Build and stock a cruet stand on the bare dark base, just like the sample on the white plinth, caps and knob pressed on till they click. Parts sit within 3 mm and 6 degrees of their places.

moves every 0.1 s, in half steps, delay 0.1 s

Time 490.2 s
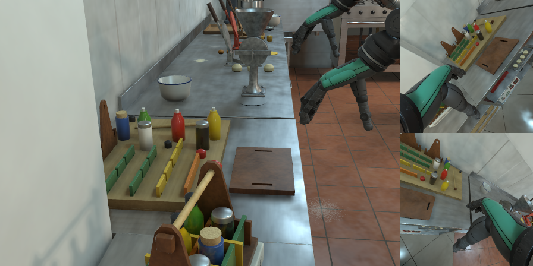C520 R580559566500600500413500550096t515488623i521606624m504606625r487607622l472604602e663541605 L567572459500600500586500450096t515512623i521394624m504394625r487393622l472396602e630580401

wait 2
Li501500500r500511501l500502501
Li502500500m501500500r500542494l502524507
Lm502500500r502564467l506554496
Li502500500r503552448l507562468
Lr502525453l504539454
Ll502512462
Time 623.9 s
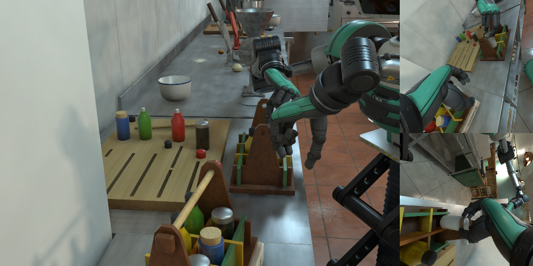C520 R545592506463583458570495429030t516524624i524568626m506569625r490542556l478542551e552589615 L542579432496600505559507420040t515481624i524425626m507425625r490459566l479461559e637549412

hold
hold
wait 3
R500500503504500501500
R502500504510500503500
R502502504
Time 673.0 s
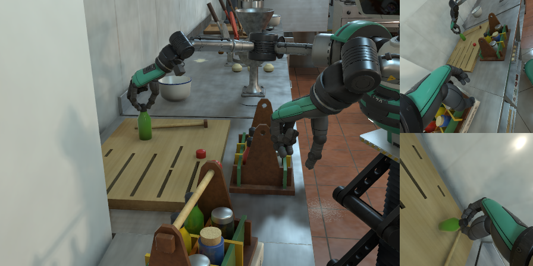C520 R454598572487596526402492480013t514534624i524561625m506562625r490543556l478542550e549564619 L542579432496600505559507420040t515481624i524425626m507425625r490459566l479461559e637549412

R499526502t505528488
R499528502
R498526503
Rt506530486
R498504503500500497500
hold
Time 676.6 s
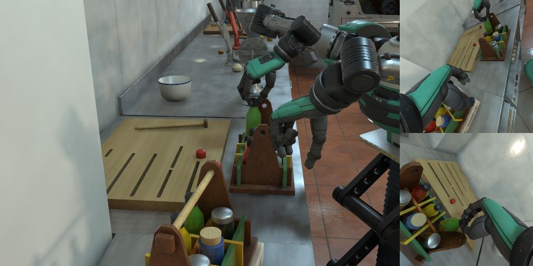C520 R535586542488596526402493480013t514534624i524562625m505562625r490543556l478542550e552544619 L542579433496600505559507420040t515481624i524425626m507425625r490459566l479461559e637549412

hold
hold
hold
R502498501497500500500
R500502503494500498500
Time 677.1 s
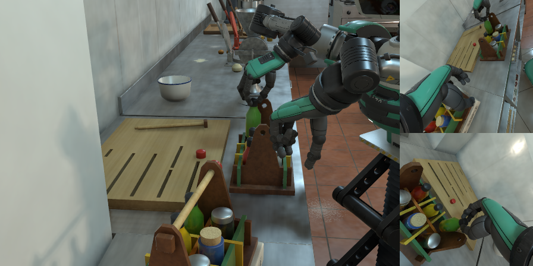C520 R535586542488596526402493480013t514535624i524562625m505562625r490543556l478542550e552544619 L542579432496600505559507420040t515481624i524425626m507425625r490459566l479461559e637549412

R499506502
R500514500
R501522498
R501532498
R500542500
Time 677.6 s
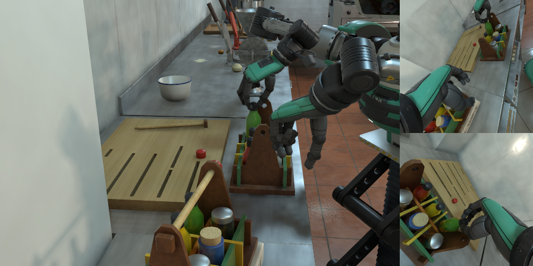C520 R535589542489596524402493480013t514535624i524562625m505562625r490543556l478542550e552546620 L542579432496600505559507420040t515481624i524425626m507425625r490459566l479461559e637549412

R502548501
R502542501
R500532500
R500522500
R500514500
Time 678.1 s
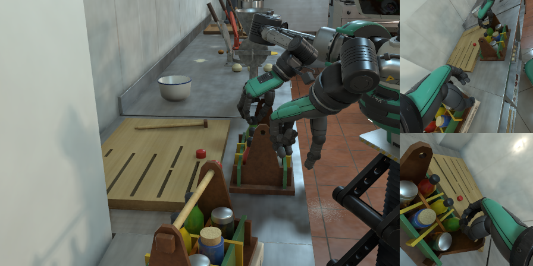C520 R535599542489596524402494480013t514535624i524562625m505562625r490543556l478542550e551550620 L542579432496600505559507420040t515481624i524425626m507425625r490459566l479461559e637549412

hold
R502502501
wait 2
Rt501519493i498491497m500489496
R500500500t500507498i499497499m500496499 L500500500
Rt500499500i500501500m500501500
R499498502t500499500i500501500m500501500
R499492502t500499500i500502500m500502500
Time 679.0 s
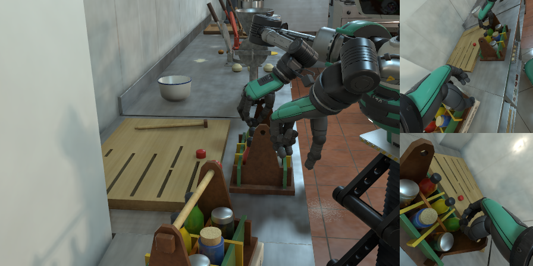C520 R535600542489596524402493480015t514533624i524563625m505563625r490543556l478542550e551551620 L542579432496600505559507420040t515481624i524425626m507425625r490459566l479461559e637549412

R500482500t500498500i500502500m500502500
R502470501t500493500i500506500m500506500r500499501l500499501e503482500
R499460502500502500500t501489500i500509500m500509500r500499502l500499503e506480502
R484448508497510500500i500507500m501507500r500498506l501498506e509476504
R463440515497518500500r500499504
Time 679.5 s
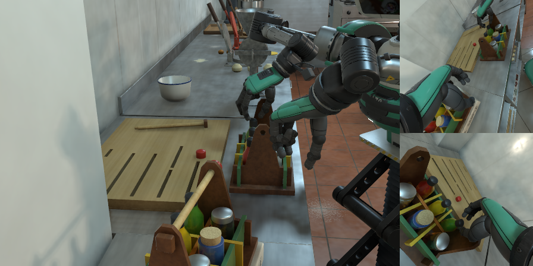C520 R535595542489596524402493481028t514526624i524569625m505569625r490542557l478541551e551548620 L542579432496600505559507420040t515481624i524425626m507425625r490459566l479461559e637549412

R441450525496528502500r500498506
R426474531496536502500r500499505l500500502
R419498536493540502500l500500502
R416508537493540502500
R419516536495540504500r500500501l500500502
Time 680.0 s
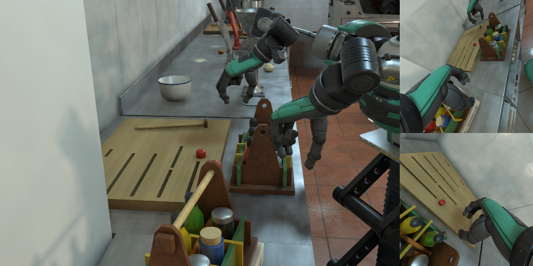C520 R521586548494597522400492506037t515521624i524573625m506573625r490540565l478539557e553547622 L542579432496600505559507420040t515481624i524425626m507425625r490459566l479461559e637549412

R419518536495540504500
R424520537495540504500e493508492
R425520538495540504500e493508490
R430520539494540505500e493508490
R436522541494542505500e491510486
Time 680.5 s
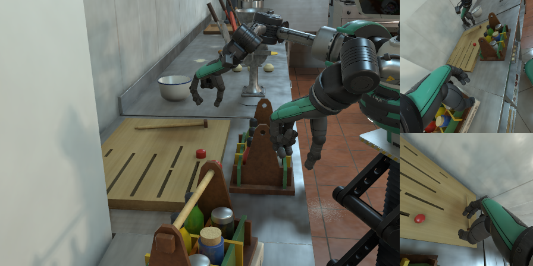C520 R501591557499598518409492540037t515521624i524573625m506573625r490540566l478539559e551549620 L542579432496600505559507420040t515481624i524425626m507425625r490459566l479461559e637549412

R440520542493540502500
R444520543493540502500
R448520545495540504500
R451520548495540504500
R457520550495540504500
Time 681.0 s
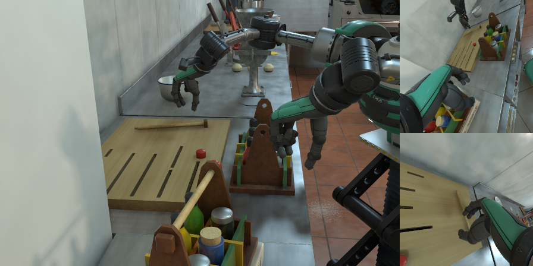C520 R486596568503599513428493569037t515521624i524573625m506573625r490540566l478539559e549553617 L542579432496600505559507420040t515481624i524425626m507425625r490459566l479461559e637549412

R461520551495540504500
R464522550495540504500
R465522552492540504500e493506487
R468524551492540504500
R468528551495540504500
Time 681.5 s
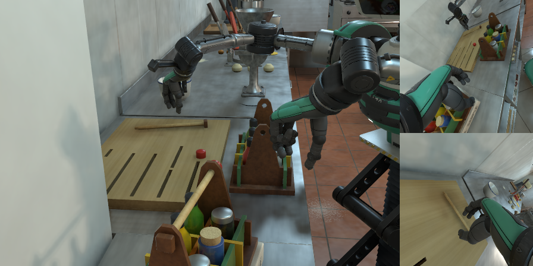C520 R476602580504600506457496590037t515521624i524573625m506573625r490540566l478539559e547556614 L542579432496600505559507420040t515481624i524425626m507425625r490459566l479461559e637549412

R471536548496538502500
R473540545496534502500
R480542533496526502500
R487540523498516503500
R496526509
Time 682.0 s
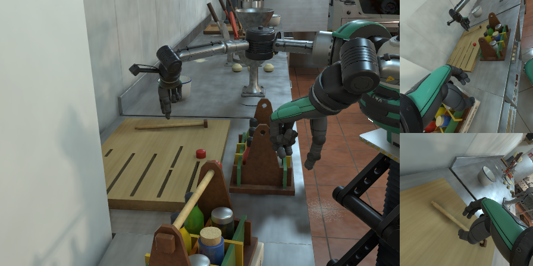C520 R469611591503600501486500599037t515521624i524573625m506573625r490540566l478539559e545560609 L542579432496600505559507420040t515481624i524425626m507425625r490459566l479461559e637549412

R499510504
R500500500500500500500
R500498500
hold
hold
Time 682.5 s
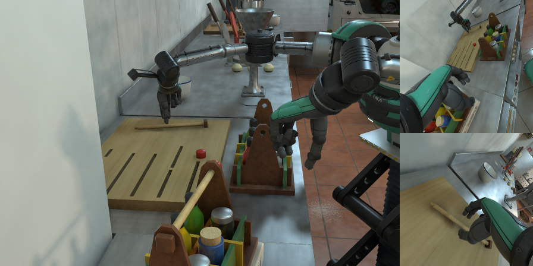C520 R469614593502600500489500599037t515521624i524573625m506573625r490540566l478539559e545562609 L542579432496600505559507420040t515481624i524425626m507425625r490459566l479461559e637549412

hold
Rt500502500i500498500m500497500
R500504500t500501500i500499500m500499500
R500508500t501508499i500496500m500496499r500500499l501500499
R501512498t500503500m500498500r499500500l501500500
R501512498t500505499m500497499
R501512498t499498501m500499500r500500501
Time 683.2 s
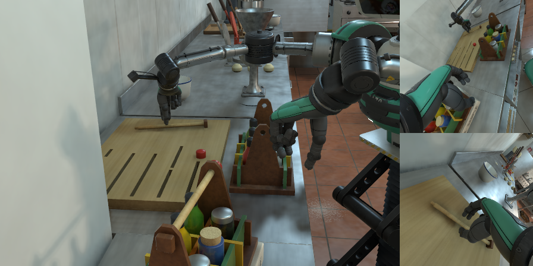C520 R469616592503600500489500599029t515526624i524569625m506569625r490540565l479539559e545562609 L542579432496600505559507420040t515481624i524425626m507425625r490459566l479461559e637549412

R500512500t500503500i500498500m500498500r501500500
R500512500t500498501i500500501m500500501
R500512500i500501500
R501510498i500501500r499500500
R501510498t500499500
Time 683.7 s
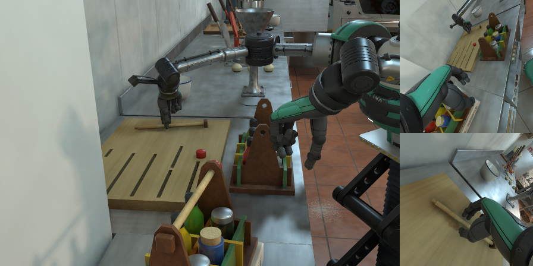C520 R469619592502600500489500599029t515525624i524569626m506568626r491540566l479539559e545564609 L542579432496600505559507420040t515481624i524425626m507425625r490459566l479461559e637549412

R500510500
R500510500
R500508500
R500500500
hold
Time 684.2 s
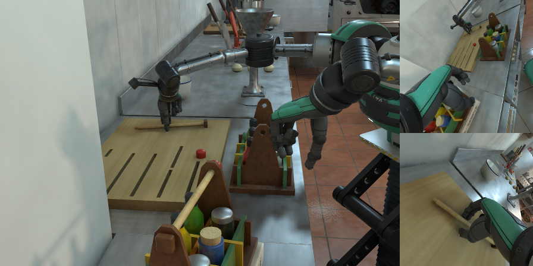C520 R469621592502600500489500599029t515525624i524569625m506568626r490540566l479539559e545565608 L542579432496600505559507420040t515481624i524425626m507425625r490459566l479461559e637549412

hold
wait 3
R501498498
hold
hold
hold
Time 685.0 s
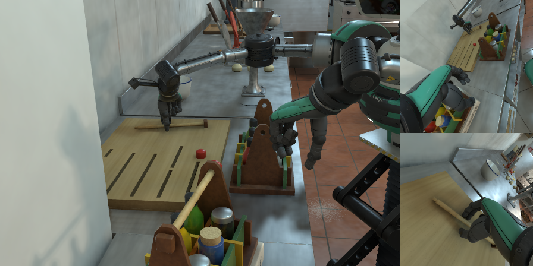C520 R469621592502600500489500599029t515525624i524569625m506568626r490540566l479539559e545565608 L542579432496600505559507420040t515481624i524425626m507425625r490459566l479461559e637549412

Rt500507501i498496500m498496501
Rt500509500i498494499m498492497
Rt501510500i499493499m498492497
Rt502513498i499493499m499492497
Rt502513498i500494499m500493498
Rt502513497i499493498m500494498
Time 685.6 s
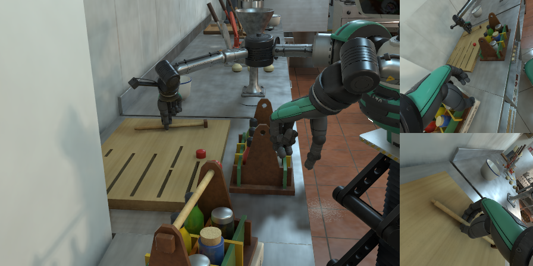C520 R469621592502600500489500599009t516536624i522561625m504560623r490540566l479539559e545565608 L542579432496600505559507420040t515481624i524425626m507425625r490459566l479461559e637549412

Rt502516495i499492497m501493496
Rt501517494
Rt501517494m501493497
Ri500493498
hold
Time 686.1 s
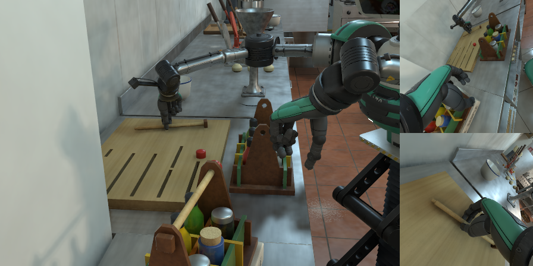C520 R469621592502600500489500599007t516538625i521560624m504559623r490540566l479539559e545565608 L542579432496600505559507420040t515481624i524425626m507425625r490459566l479461559e637549412

hold
R500486503 Lt500497500i500502500m500501500
R500472503 Lt500493499i500504499m500503499r500500498l500499499
R500462500500492500500 Lt500499500i500501500m500501500r500501500l500500501
R502460497500480500500 Lr500500501l500500501
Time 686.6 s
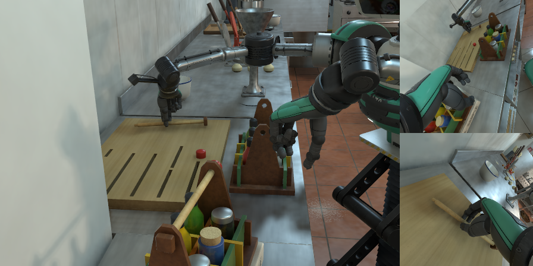C520 R469617592502600500489500599007t516538625i522560625m505559623r490540566l479539559e545564609 L542579432496600505559507420034t515477624i524428625m507427625r490459565l478461559e637549412

R504454495500470500500 Lr500500501
R508448493502462501500
R510444490502460501500
R514446485500458500500
R516448482500458500500
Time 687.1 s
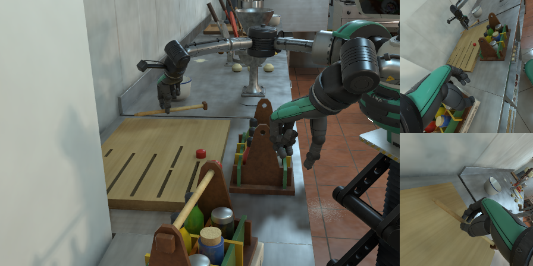C520 R470605590502600501461499592006t516538625i522561625m505559623r490540566l479539559e548559617 L542579432496600506559507420037t515479624i524427626m507426625r490460566l478461560e637549412

R519450479500458500500e520480536
R520450477502460501500e522480534
R524454475500460500500e520484530
R527456471500460500500e518486526
R529456469499460502500
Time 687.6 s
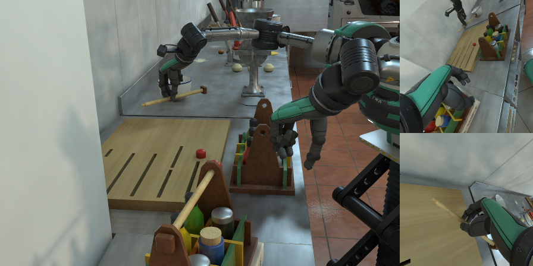C520 R475593585501600502431499572006t516538625i522561625m505559623r490540566l479539559e553555625 L542579432496600506559507420037t515479624i524427626m507426625r490460566l478461560e637549412

R531460466500458500500
R532460464500458500500
R532462462500458500500
R535464461499460502500
R539466459499460502500
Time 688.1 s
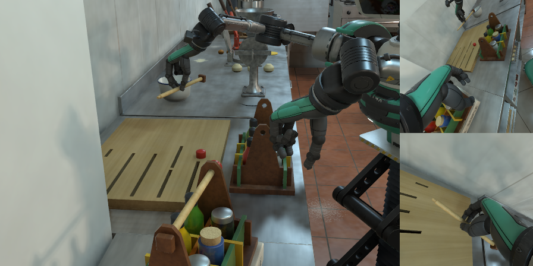C520 R483584576499600502410498543006t516538625i522561625m505559623r490540566l479539559e557553631 L542579432496600506559507420037t515479624i524427626m507426625r490460566l478461560e637549412

R540466458499460502500
R540468455500458500500
R541470453500458500500e508490506
R542472452500458500500e508488506
R545474451497460500500
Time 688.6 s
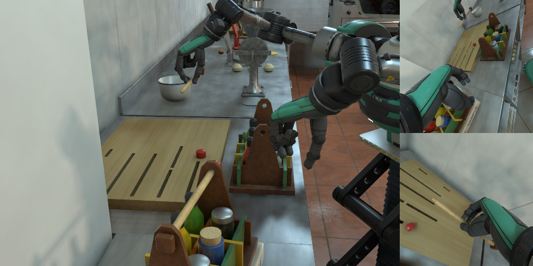C520 R493576565497600502400497509006t516538625i522561625m505559623r490540566l479539559e559551633 L542579432496600505559507420037t515479624i524427626m507426625r490460566l478461560e637549412

R545476451497460500500
R545478451500458500500
R545478448500458500500
R545478448499458502500 L499496502
R547480448497460500500 L497482510502502501500
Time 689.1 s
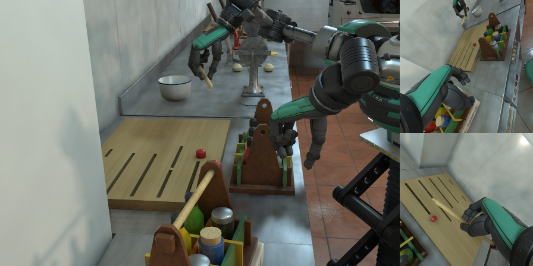C520 R504570552496600500404497474006t517538625i522561625m505559623r490540566l479539559e560550634 L542579432496600505559507420037t515479624i524427626m507426625r490460566l478461560e637548412

R546482450497460500500 L493466522502506501500
R546484450498460499500e496488489 L485456546504512501500
R546486450500458500500 L475454569508518503500
R545486448499458502500 L467454586510522503500
R545488448497458500500 L464456593510524503500e443476525
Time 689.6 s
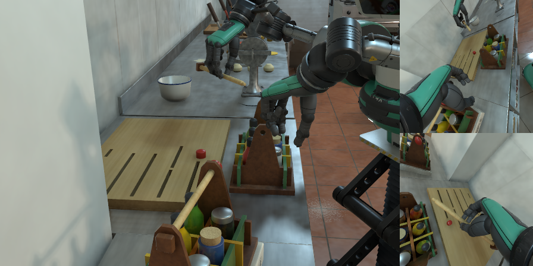C520 R515566539496600498419496442006t517538625i522561625m505559623r490540566l479539559e559548632 L538570443495599510551511415037t515479624i524427626m507426625r490460566l478461560e632546413

R546490450498460499500 L463462598512526504500e440474529
R545492451498460499500 L463464600512526504500e434480533
R545492451497458500500 L463466600512526504500e429500534
R542492452497458500500 L462470599512526504500e421516538
R541494453498458499500 L462472599512526504500e416524544
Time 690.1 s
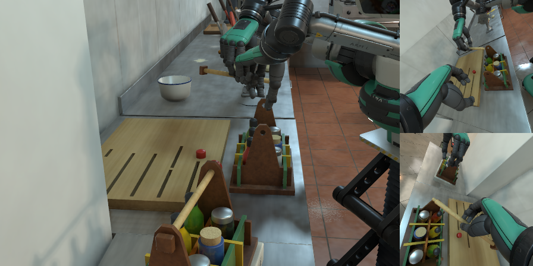C520 R526564526497600496445495417006t517538625i522561625m505559623r490540566l479539559e556547627 L529561468496598520531521407037t515479624i524427626m507426625r490460566l478461560e616541421

R540496455498460499500 L461474601512526504500e417522552
R538498456498460499500e488502486 L461476601512526504500e420520562
R538498456497460500500e480506467 L461480601512526504500
R536498460500458500500e481508463 L463486598512524504500e432512576
R535500461500460500500 L468492588511522506500e440514575
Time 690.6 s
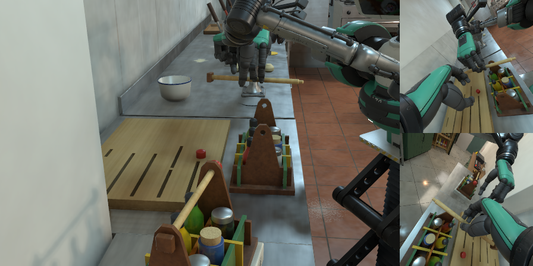C520 R536563515499600494477494403006t517538625i522561625m505559623r490540566l479539559e552547620 L519555494499595531509531405037t515479624i524427626m507426625r490460566l478461560e596546436

R527502471498468499500 L476512565508516503500
R519500479497478500500 L484518541506510502500
R511500489498488499500 L493518520
L500506507502502501500
hold
